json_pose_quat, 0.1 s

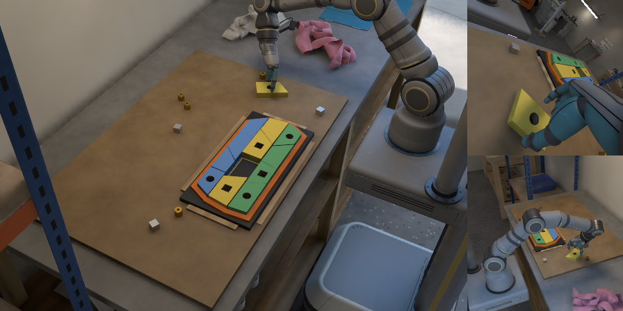R 478 19 894, 0 0 -100, -51 86 0, 42, tips 13 2 105, 13 76 106, 5 36 62. Base. Camera -33 1183 1798, 34 -64 -69, -88 -48 1
{"arm": {"position": [0.478, 0.019, 0.894], "rotation": [0.000, 0.266, -0.964, -0.002], "gripper": 0.042, "thumb": [0.013, 0.002, 0.105], "index": [0.013, 0.076, 0.106], "middle": [0.005, 0.036, 0.062]}, "base": [0.000, 0.000, 0.000]}

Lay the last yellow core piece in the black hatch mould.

{"arm": {"position": [0.477, 0.020, 0.879], "index": [0.013, 0.076, 0.105]}}
